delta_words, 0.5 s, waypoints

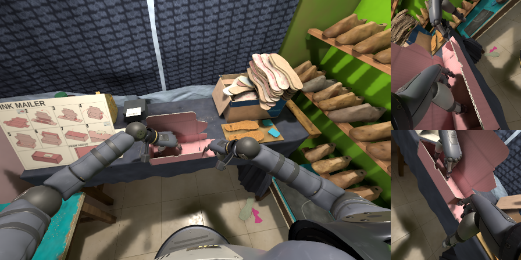R 86 589 332, -2 100 1, -64 -2 77, 70, tips 15 -12 123, 15 103 125, 6 44 75, -10 40 67, -21 39 60. L -120 610 383, -3 99 15, -97 0 -24, 58, tips 13 3 124, 14 -96 126, 6 -44 73, -10 -41 65, -21 -40 58. Base. Head -10 50. Camera 1376, 0 76 65, 100 0 0

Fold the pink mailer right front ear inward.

R left 47 near 12 tipaway 0 open 1t500500501i500505498m500500500r500500501l500500500 L left 3 down 13 near 1 tipnear 1 open 1t501501500i500498499m500500500r500500500l500500499 B500500500
